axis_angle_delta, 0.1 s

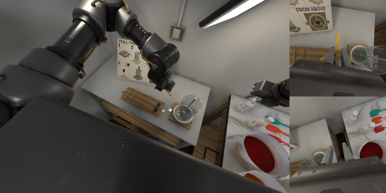R 509 -341 303, 41 -8 -91, -18 -98 1, 30. L 498 48 211, 47 -12 -88, -25 -97 0, 20. Base. Head 21 59. Camera 114 25 706, 48 19 -86, 36 -93 0

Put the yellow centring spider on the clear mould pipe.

right position: -0.1 0.0 0.0
left position: -2.1 -3.0 3.9; rotation: 0.61 -0.79 -0.03 0.1; gripper: 0.0
base: 0.0 0.0 0.0
head: 0.1 -0.1
